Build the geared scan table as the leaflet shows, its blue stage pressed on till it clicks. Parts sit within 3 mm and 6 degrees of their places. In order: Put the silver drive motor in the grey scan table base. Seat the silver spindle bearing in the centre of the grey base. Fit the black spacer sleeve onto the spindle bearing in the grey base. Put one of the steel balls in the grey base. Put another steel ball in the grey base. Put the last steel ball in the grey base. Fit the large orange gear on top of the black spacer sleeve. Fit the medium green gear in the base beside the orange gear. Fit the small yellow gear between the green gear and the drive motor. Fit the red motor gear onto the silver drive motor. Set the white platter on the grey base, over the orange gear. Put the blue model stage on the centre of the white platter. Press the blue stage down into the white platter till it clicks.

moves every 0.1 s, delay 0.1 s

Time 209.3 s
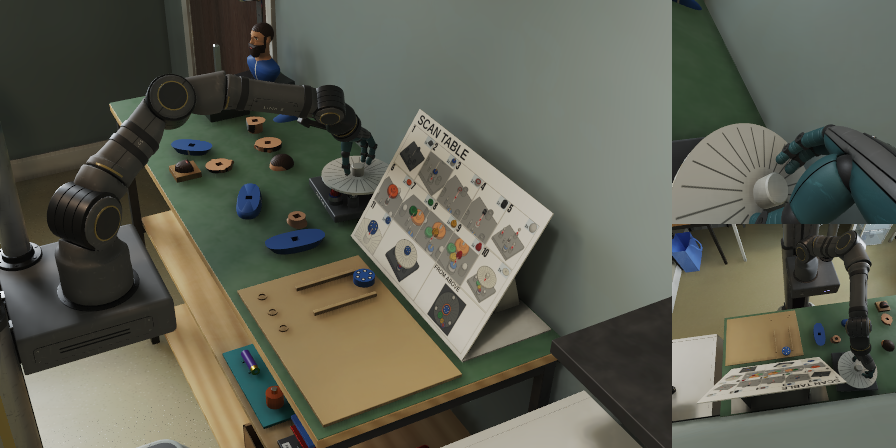C535 R507739662501600500563500578051t513507604i520571605m505571605e418679617

R482482446500488500500
R480489435500486501500
R481494429500485501500
R484497426500484501500e499478470
R489499424500484501500e505485472
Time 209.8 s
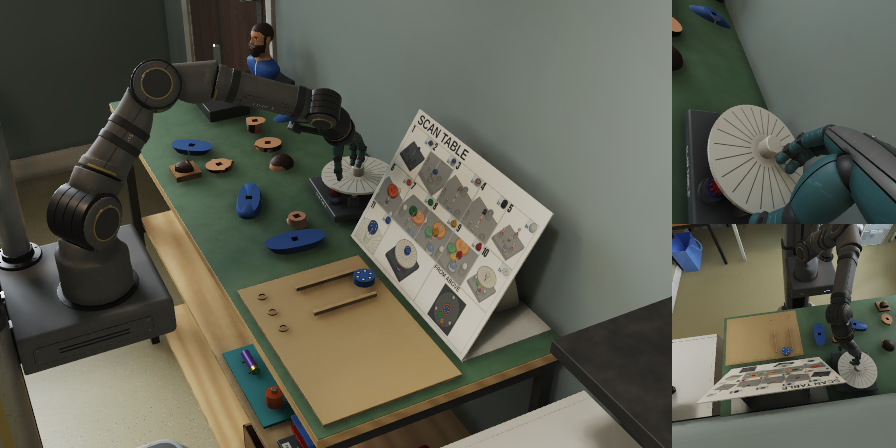C535 R501733641501600500550499587051t513507604i520571605m505571605e415667606

R495500423500484501500e513493475
R501501423500484501500
R508503424500484501500
R514506425499484501500
R519511427499484501500
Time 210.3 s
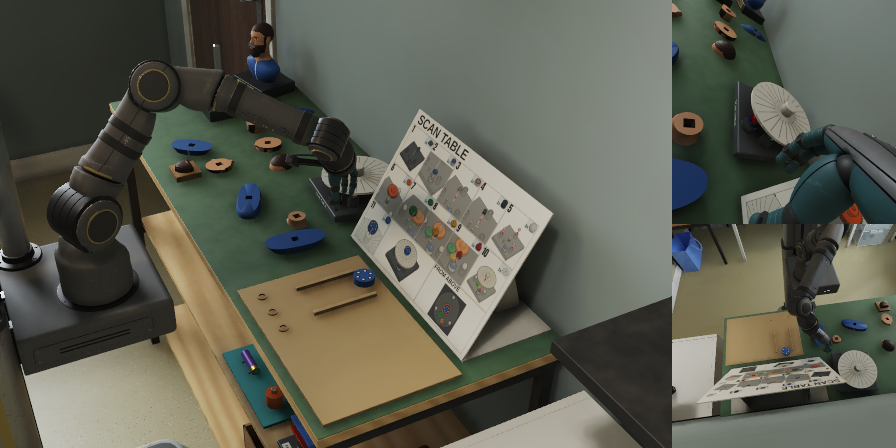C535 R500734612500600500530499595051t513507604i520571605m505571605e422666597

R521515430499485500500
R521520438500486500500e542533473
R519523448500488500500
R515524462500490500500
R510523475500492500500
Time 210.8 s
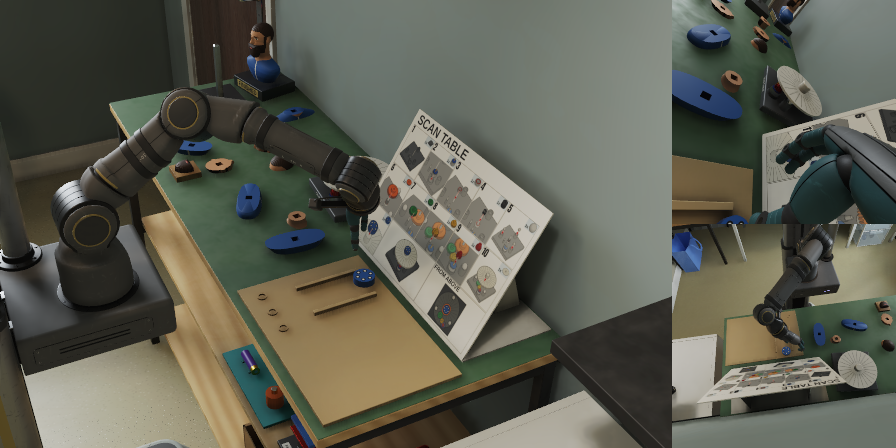C535 R508740588500600500512500599051t513507604i520571605m505571605e437677587

R505516487
hold
hold
hold
R500500500
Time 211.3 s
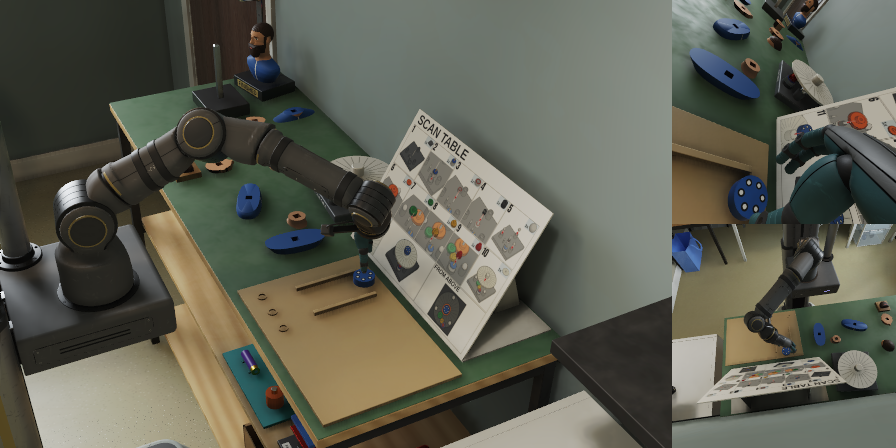C535 R510745583500600500506500600051t513507604i520571605m505571605e440681584

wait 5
R500500501
hold
hold
R500506500
R500513500
R500523500
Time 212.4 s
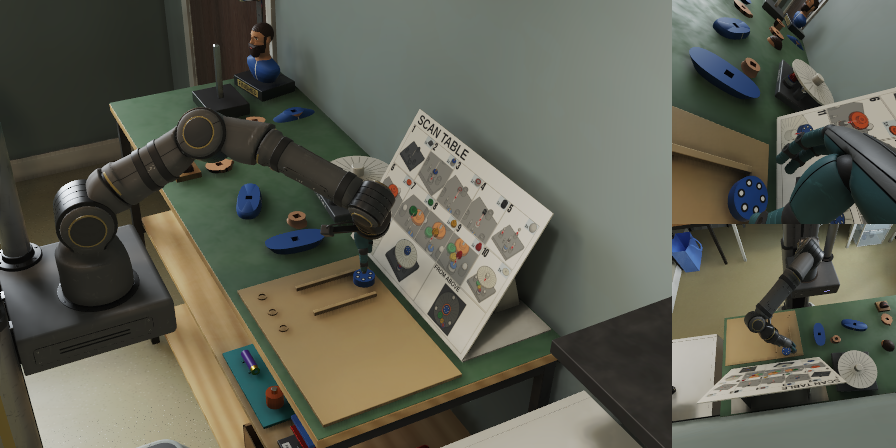C535 R510746584500600500506500600051t513507604i520571605m505571605e440681585

R500528501
R500527501
R500522500
R500513500
R500507500
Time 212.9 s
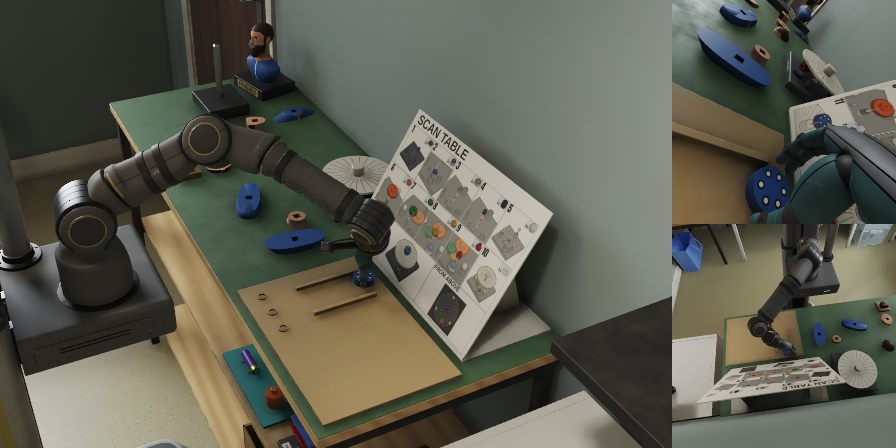C535 R510756584500600500506500600051t513507604i520571605m505571605e442684585

hold
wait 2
Rt500504500i500496500m500497500
Rt500506500i500494500m500495500
Rt500506500
Rt500505500i500495500m500495500
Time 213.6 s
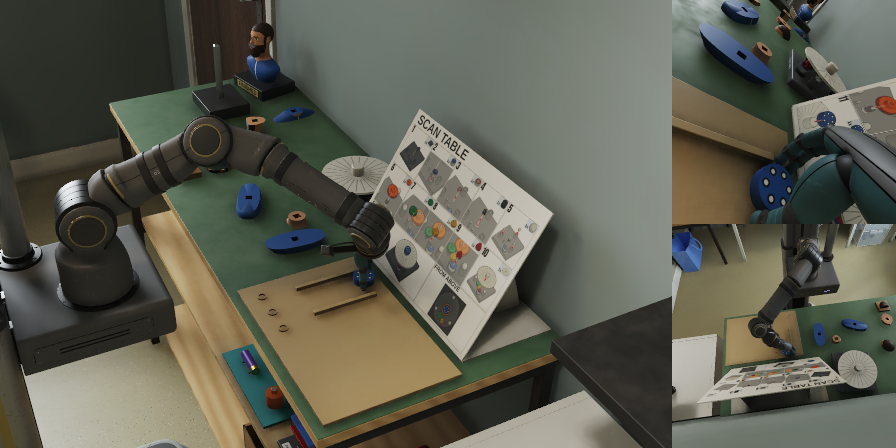C535 R510756584500600500506500600043t513511604i520567605m505568605e442685585

Rt500504500i500495500m500495500
Rt500504500m500495500
Rt500501500i499500500m501500500
Rt500508499i499498500m500497499
Rt501516497i499494499m500494498
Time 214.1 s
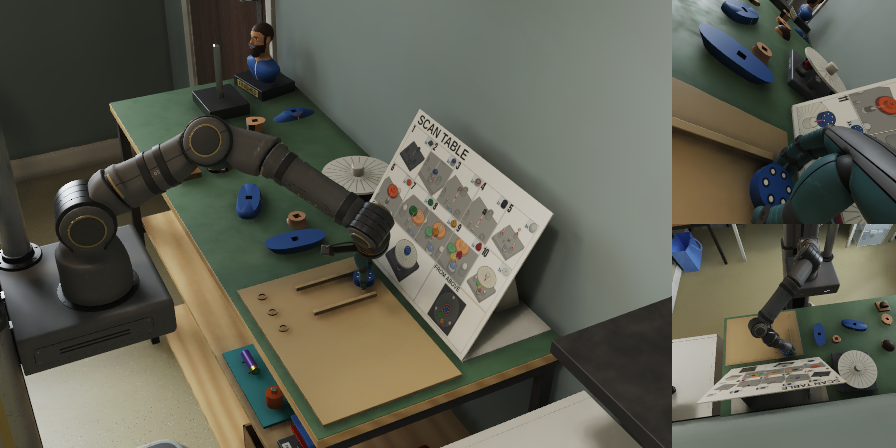C535 R510756584500600500506500600038t513513604i520564605m505564605e442685585

Rt501520496i499491498m500491497
Rt501518496i499491498
Rt501519496i499489498m500490497
hold
hold
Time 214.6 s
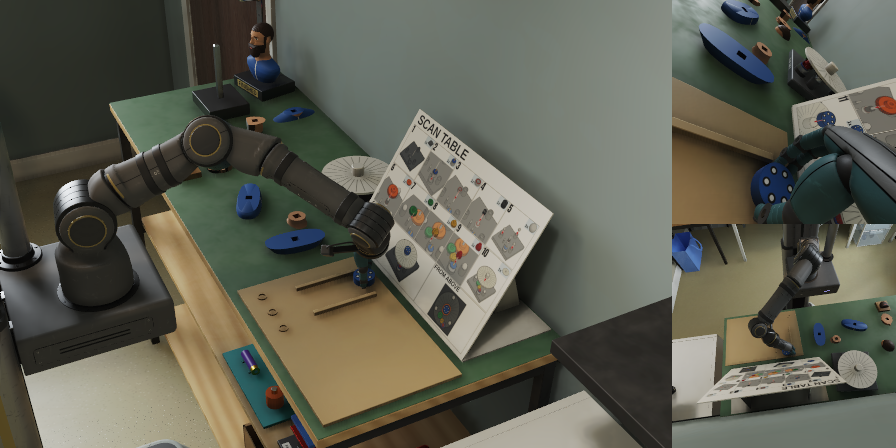C535 R510756584500600500506500600035t513515604i520563605m505563605e442685585

R500493500i499490499
R500486501
R497475506500501500500
R494467514500502500500e487482511
R488462529500503501500
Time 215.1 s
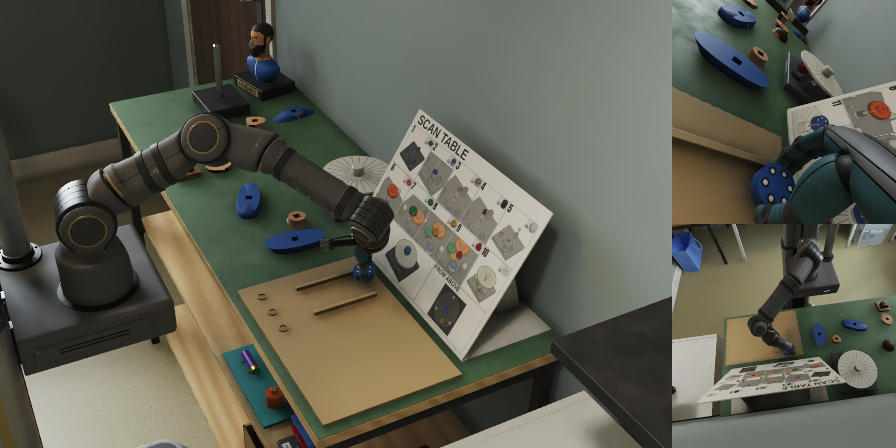C535 R509751585500600500507500600035t512515604i520562606m505563605e440682586

R483462543500504501500
R479466556500505501500
R478471563500505500500
R480477568500505500500e465477526
R483482571500505500500e469484525
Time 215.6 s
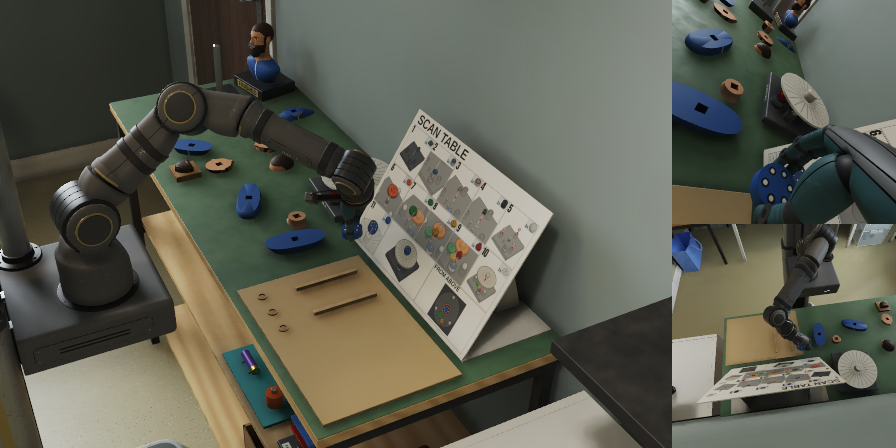C535 R502738605500600499513501599035t512515604i520562606m505563605e428670595

R488486573500505501500e476492525
R494489575500505501500e482498523
R501492575500505501500t503520496m499491498e491507523
R507495575501505500500e498514523
R512497574501505500500e505523523
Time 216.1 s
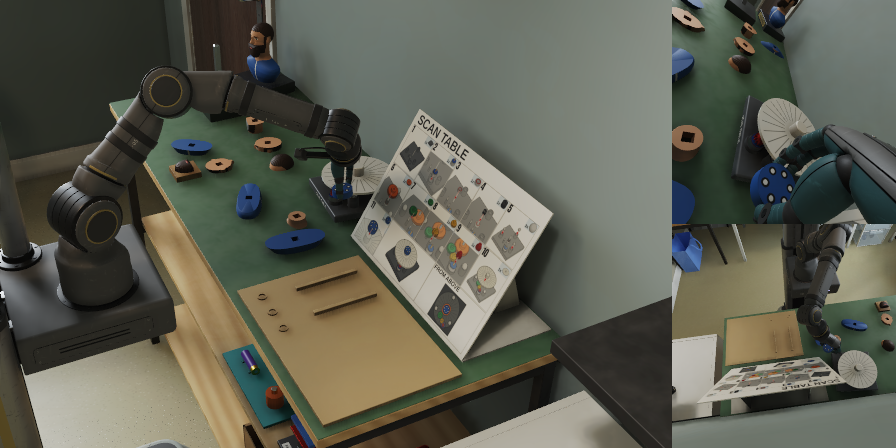C535 R500734633499600499520501598035t513515604i520563606m505563605e422670604

R516499572501505500500
R518501566500505500500
R518503558500504500500
R515506545501503500500
R512507532501502500500
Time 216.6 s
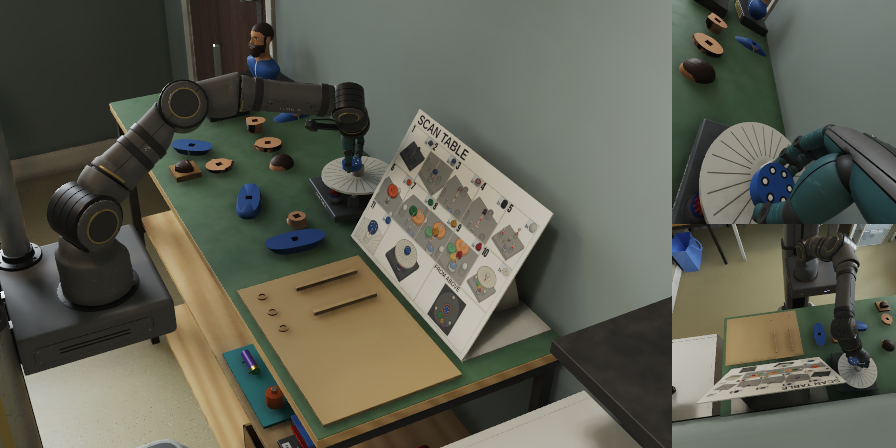C535 R505734656498600499525502597035t514515604i520563606m504562605e426680610

R508506518
R504504509501501499500
Rt500519495
hold
hold
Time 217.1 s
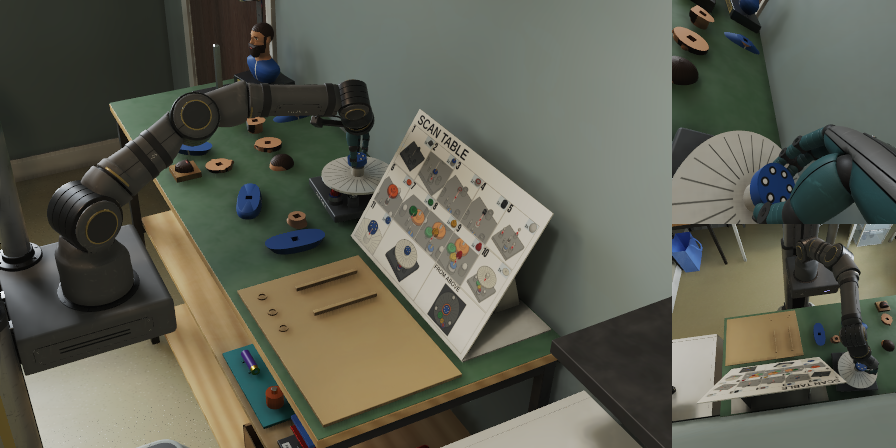C535 R507736663499600500527501596035t513515604i520563606m504563605e430687611

hold
hold
hold
R501499498
hold
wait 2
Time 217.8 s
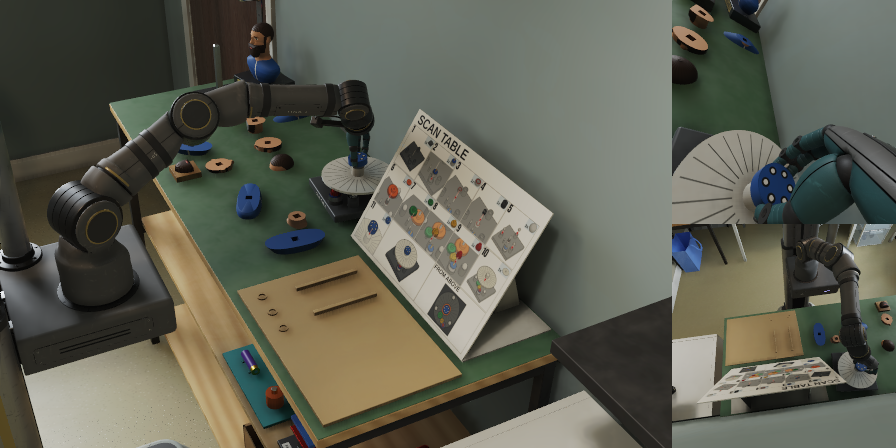C535 R508736662499600500527500596035t513515604i520563606m504563605e430687611

hold
R501501499500500503500
R501503499501500505500
R501505499501500505500
R501506500501500504500
R500504500
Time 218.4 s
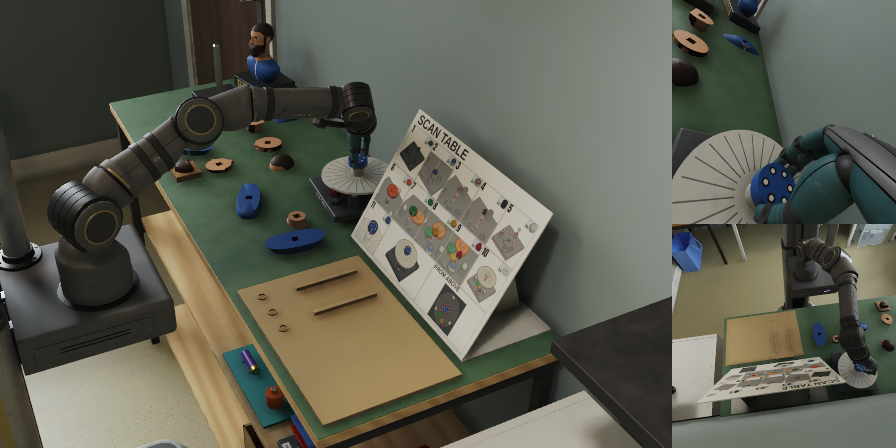C535 R508737662495600500527501596035t513515604i520563606m504563605e433689610

R500504500
R500503499
R500503499
R500503499
R500503499
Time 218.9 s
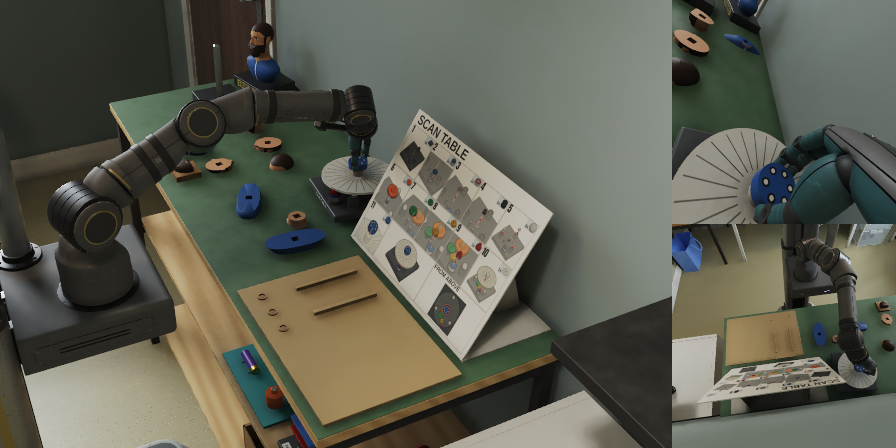C535 R508739662494600501527501596035t512515604i520563606m504563605e433690610

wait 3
R500500499
hold
hold
Rt502514497i499492498m500494498
Rt501505500i500497500m500498500
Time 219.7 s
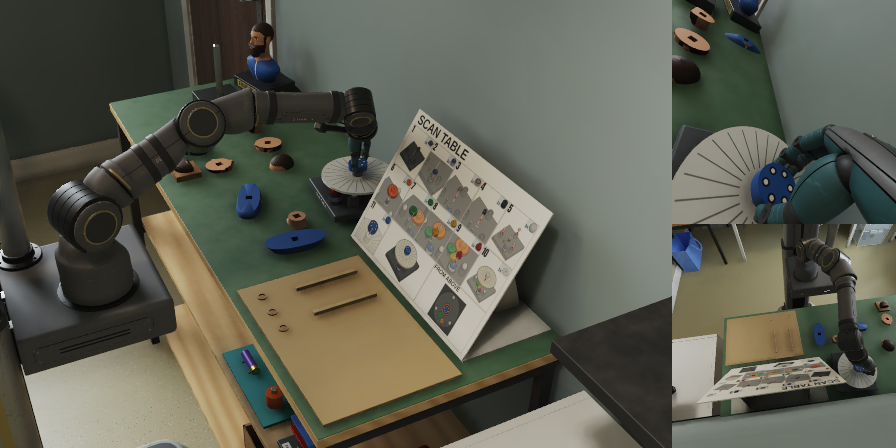C535 R508740662494600501527501596035t512515604i520563606m504563605e433690610

Rt500499500i500501500m500501500
Rt500499500i500501500m500501500
Rt500499500i500502500m500502500
Rt500498500i500502500m500502500
Rt500495500i500506500m500505500
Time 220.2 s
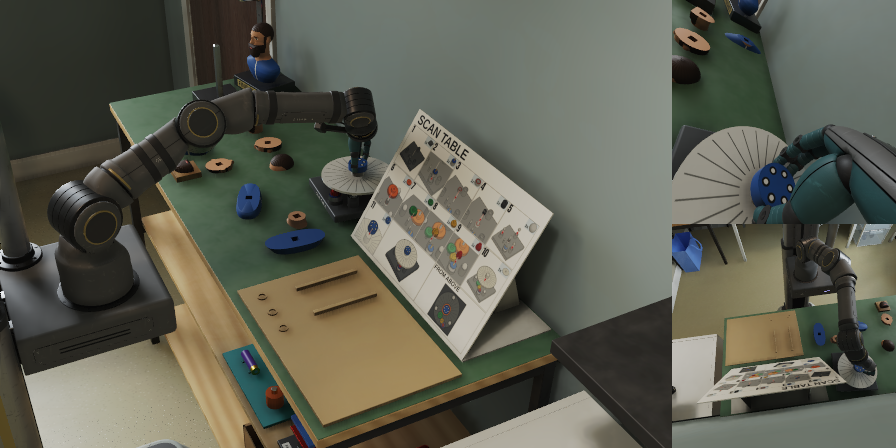C535 R508740662494600501527501596040t512513604i520566606m504566606e433690610

Rt500496500i500504500
Rm501502500
hold
R500499500
R500497500500500497500
R499495500499500494500
R499491499499500494500
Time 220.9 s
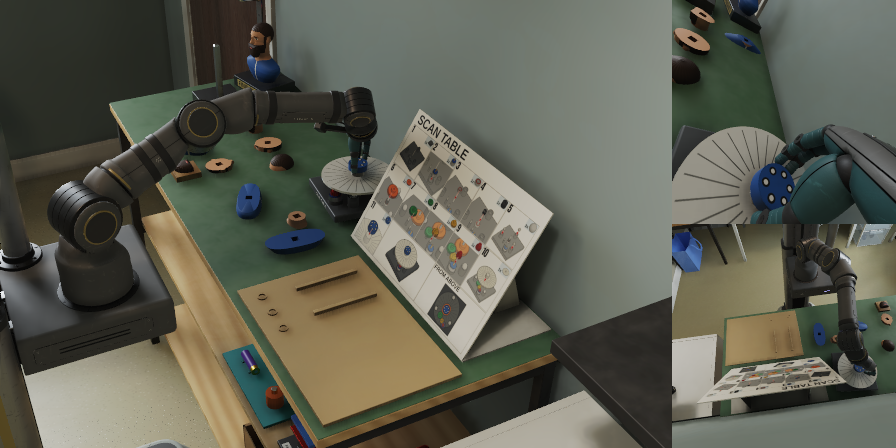C535 R508739663495600501527501596047t512509604i520569606m505569605e432689610

R498488496
R497489490500500498500
R495492483
R494496480
R495500481
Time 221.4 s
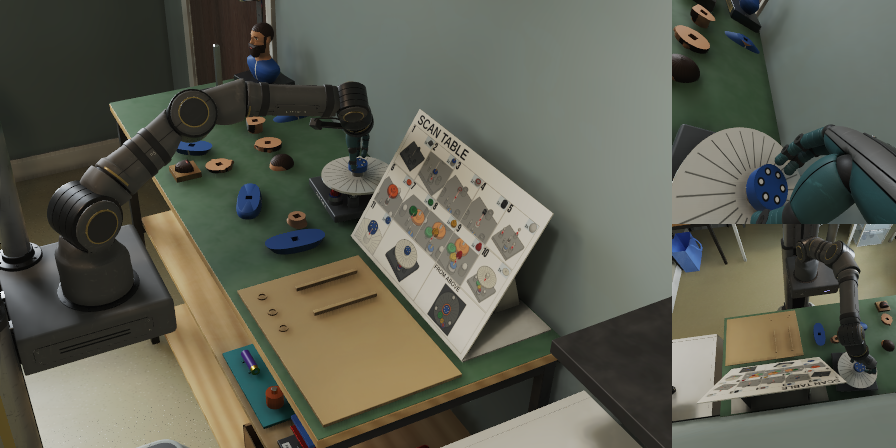C535 R507736660500600500527500596047t512509604i520569606m505569605e428683611

R496505486
R498510492
R499513496
R500516498
R500517498i499498499
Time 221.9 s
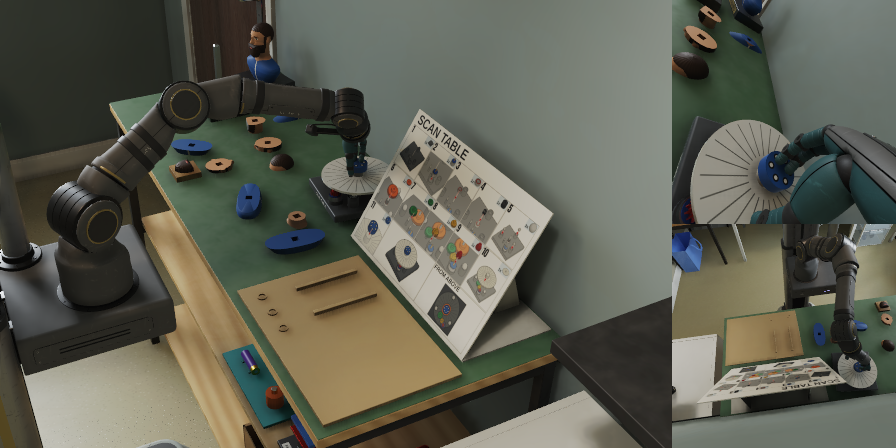C535 R506737656501600501527498596049t512509604i520571606m505571605e426680610

Rm500498500
R500510498e500506505
R500504498i500497500m501497501
R501499499i500496501
R501495501
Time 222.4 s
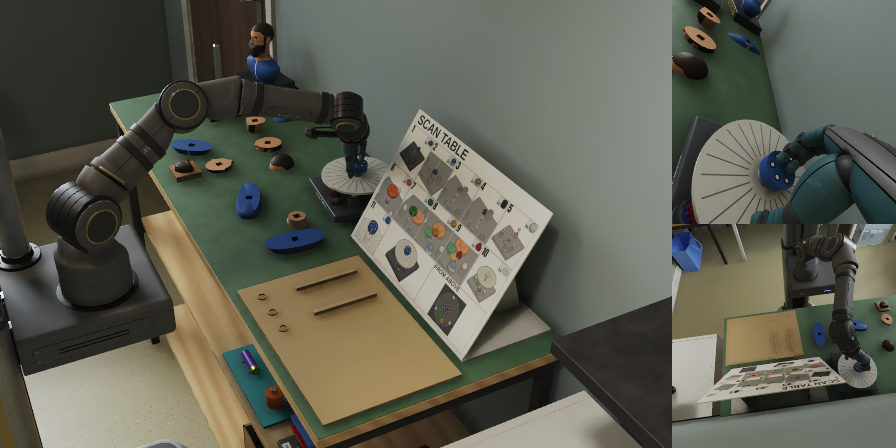C535 R506737656501600503527497596049t512509604i520571604m505571604e426680610

R502494507i499496501m500496501
R504495514
R506497518i500501500m500499500
R506501518m500502500
R504506513
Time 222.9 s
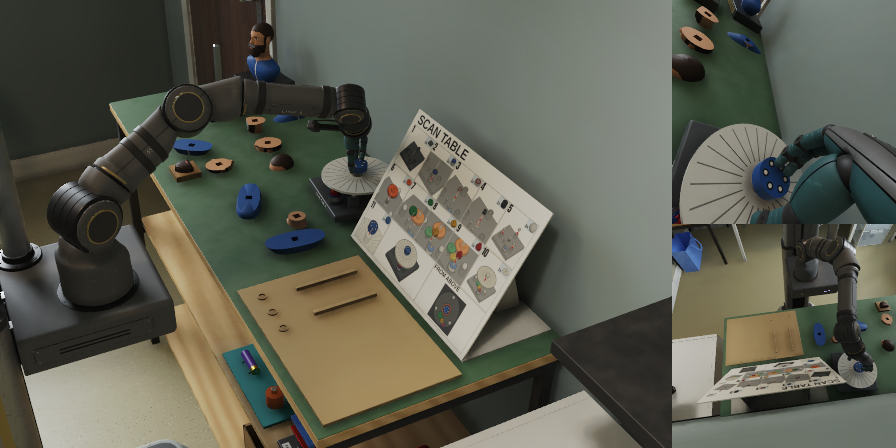C535 R507736660500600500527500596046t512509604i520568606m506567605e429684611

R502511508i500501500
R501512504
R501511501
hold
R500503499
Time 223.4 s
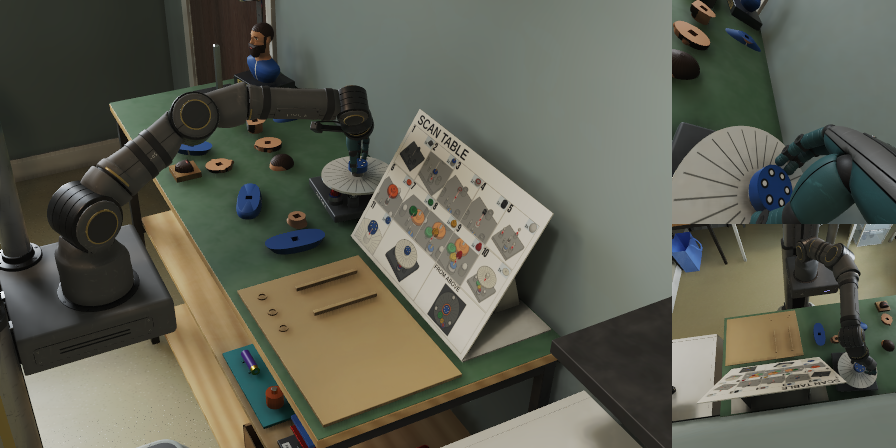C535 R508740663500600500527500596047t512509604i520569606m506569605e430687612

hold
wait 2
Rt500503500i500497500m500497500
Rt500505500i500495500m500495500
Rt500505500m500495500
Rt500505500i500495500m500495500
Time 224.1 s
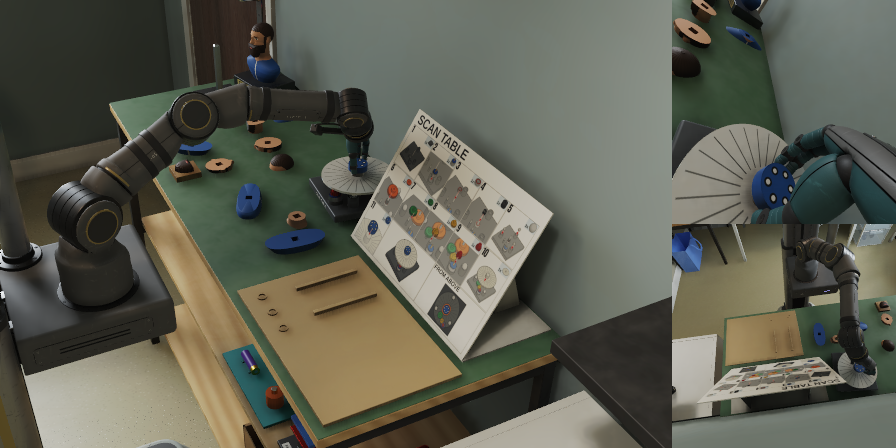C535 R508740663500600500527500596041t512512604i520565606m506566606e430687612

Rt500504500i500494500m500499500
Rt500502500i500498500m500498500
Rt501508499i500496499m500495498
Rt501514497i499493498m500492497
Rt501516497i499492498m500492497
R500497499t501517497i499491499m499491498
R500495499
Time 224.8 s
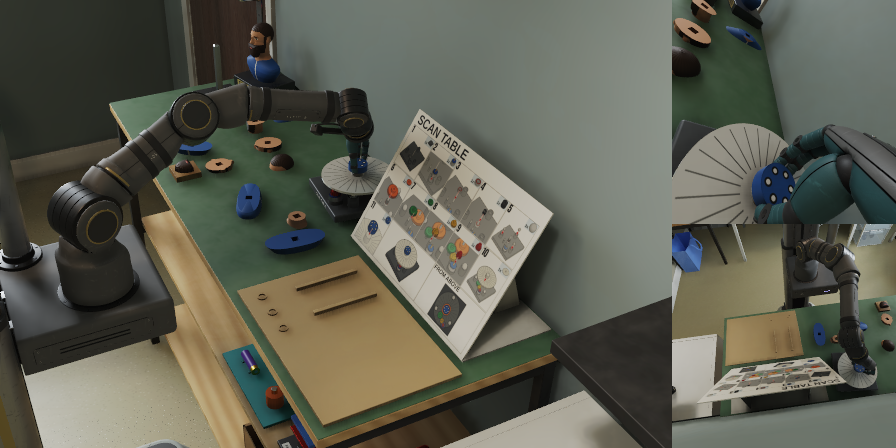C535 R508740663500600500527500596035t512515604i520563605m505563605e430687612

Rt502516497i499491498
Ri499491498m500491498
hold
hold
R500501499
R500503499
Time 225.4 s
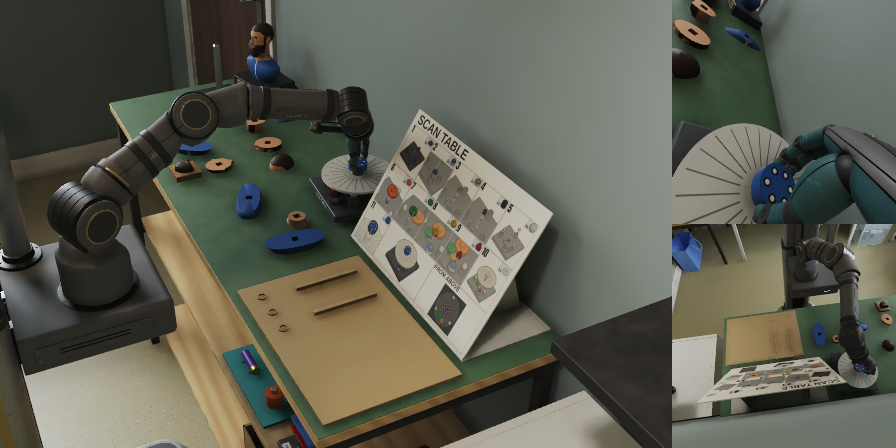C535 R508739663500600500527500596035t513515604i520563605m505563605e430687612

hold
hold
R500501499
hold
hold
